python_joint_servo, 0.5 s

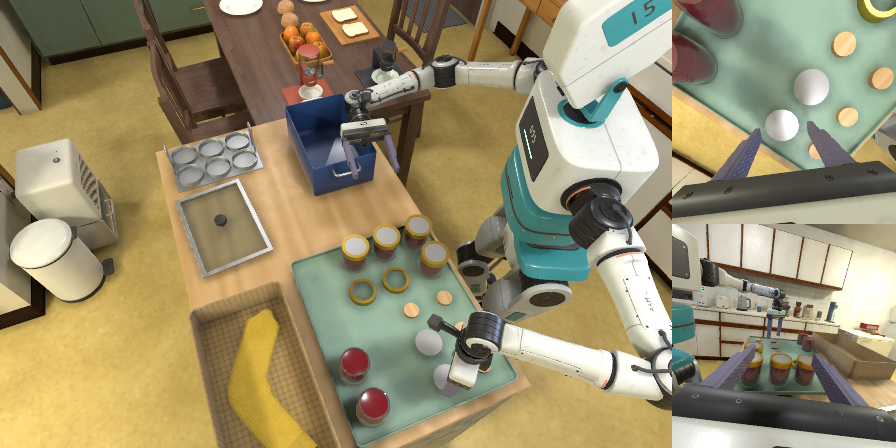R joints 68 31 -74 61 -22 77 -95, 507 -11 182, -28 96 -9, 96 28 0, 104. L joints 93 101 -98 117 -93 86 -3, 305 484 55, 0 0 -100, -33 -94 0, 84. Torso joints 385. Base. Camera 553 795 1068, 4 -57 -82, -100 -8 0
right.servo_j([1.186, 0.537, -1.297, 1.066, -0.388, 1.347, -1.654])
right.gripper.move(0.104)
left.servo_j([1.626, 1.756, -1.709, 2.039, -1.615, 1.502, -0.048])
left.gripper.move(0.084)
torso.move(0.385)
base.move(0.000, 0.000, 0.000)

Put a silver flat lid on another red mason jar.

left.servo_j([1.576, 1.728, -1.756, 2.001, -1.644, 1.412, -0.055])
left.gripper.move(0.061)
